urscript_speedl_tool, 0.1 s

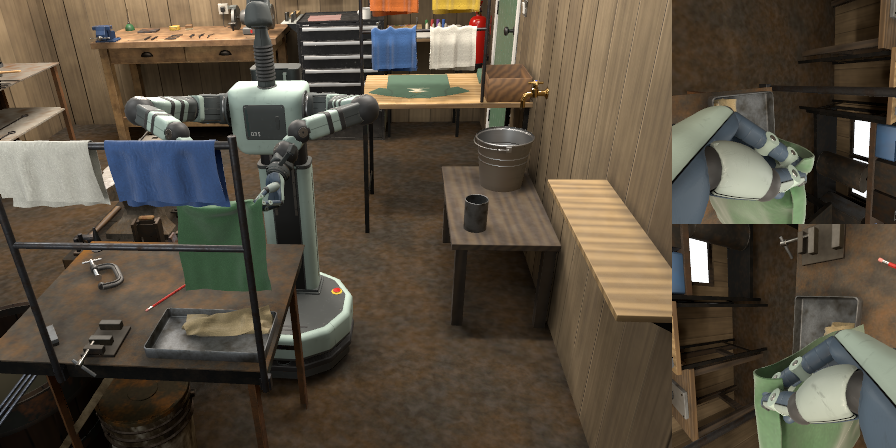R -429 667 1383, 42 -7 -90, -42 87 -27, 0, tips 12 36 105, 17 42 105, 8 44 107, -11 38 103. L -233 664 1365, -61 -8 -79, -35 -86 36, 0, tips 12 -36 104, 18 -42 106, 2 -38 105, -11 -38 102. Base. Camera 1724, -2 47 88, 100 4 0

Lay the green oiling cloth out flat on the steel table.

speedl(in_tool([-0.051, 0.082, -0.019, -0.15, -0.02, 0.11]), a=5) # right
rq_move(255) # right
set_thumb([0.000, 0.000, 0.000]) # right
set_index([0.000, 0.000, 0.000]) # right
set_middle([0.000, 0.000, 0.000]) # right
set_ring([0.000, 0.000, 0.000]) # right
speedl(in_tool([-0.055, -0.079, -0.019, 0.12, -0.01, -0.10]), a=5) # left
rq_move(255) # left
set_thumb([0.000, 0.000, 0.000]) # left
set_index([0.000, 0.000, 0.000]) # left
set_middle([0.000, 0.000, 0.000]) # left
set_ring([0.000, 0.000, 0.000]) # left
set_base([0.000, 0.000, 0.00])
